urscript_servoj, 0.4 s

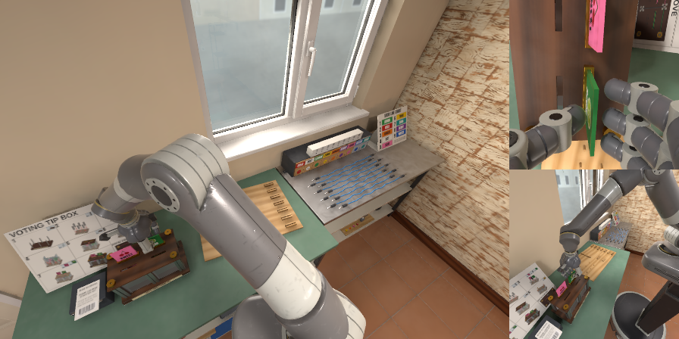R joints -47 41 9 93 -28 48 33, 446 490 229, 13 4 -99, 94 32 13, 15, tips 0 -20 175, 30 18 178, 0 18 178, -30 19 178. Torso joints 871. Base. Camera 21 144 964, 71 -11 -70, -15 -99 0
servoj([-0.8245, 0.7127, 0.1553, 1.6221, -0.4939, 0.8419, 0.5825])
rq_move(230)
set_thumb([0.000, -0.020, 0.175])
set_index([0.030, 0.018, 0.178])
set_middle([0.000, 0.018, 0.178])
set_ring([-0.030, 0.019, 0.178])
set_torso([0.871])
set_base([0.000, 0.000, 0.0000])

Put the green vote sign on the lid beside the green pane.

servoj([-0.8188, 0.6583, 0.1635, 1.6128, -0.4963, 0.9155, 0.5424])
rq_move(159)
set_thumb([0.000, -0.046, 0.175])
set_index([0.030, 0.044, 0.178])
set_middle([0.000, 0.041, 0.178])
set_ring([-0.030, 0.043, 0.178])
set_base([0.000, 0.000, -0.0002])
